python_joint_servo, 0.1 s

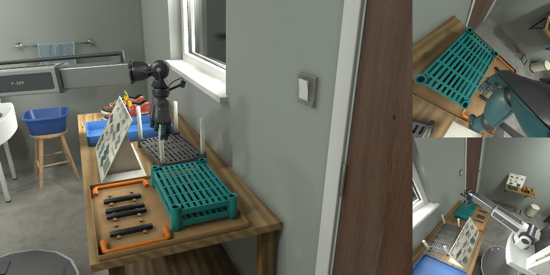R joints 13 94 224 -9 -96 73, 728 -162 259, -10 49 -87, 0 -87 -49, 55, tips 15 12 122, 24 83 123, 6 82 123, -8 31 78, -18 32 70. Torso joints 702. Base. Camera 617 -1507 738, 19 91 -36, 98 -21 -2
arm.servo_j([0.235, 1.636, 0.224, -0.150, -1.682, 1.268])
arm.gripper.move(0.055)
arm.move_thumb(0.015, 0.012, 0.122)
arm.move_index(0.024, 0.083, 0.123)
arm.move_middle(0.006, 0.082, 0.123)
arm.move_ring(-0.008, 0.031, 0.078)
arm.move_little(-0.018, 0.032, 0.070)
torso.move(0.702)
base.move(0.000, 0.000, 0.000)

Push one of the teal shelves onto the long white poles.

arm.servo_j([0.332, 1.609, 0.235, -0.087, -1.640, 1.267])
arm.gripper.move(0.054)
arm.move_thumb(0.015, 0.013, 0.122)
arm.move_index(0.024, 0.082, 0.123)
arm.move_ring(-0.008, 0.031, 0.077)
arm.move_little(-0.018, 0.032, 0.071)
